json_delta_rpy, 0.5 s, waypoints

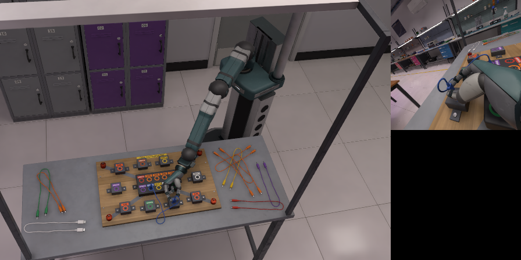R 775 447 62, 31 84 -45, 94 -35 1, 3, tips 17 34 124, 20 60 125, 7 45 62. Base. Camera 1408 1263 1846, -42 -48 -77, -83 55 10

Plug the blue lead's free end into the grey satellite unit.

{"arm": {"position": {"x": 1.5, "y": 0.6, "z": -5.3}, "rotation": {"roll": 2.2, "pitch": -1.0, "yaw": -0.6}, "grip": 0.00, "thumb": {"thumb_x": 1.9, "thumb_y": 22.2, "thumb_z": -8.4}, "index": {"index_x": -0.8, "index_y": -20.7, "index_z": -9.1}, "middle": {"middle_x": 0.0, "middle_y": 0.1, "middle_z": 0.0}}, "base": {"forward": -0.2, "left": 0.0, "turn_left": 0.1}}
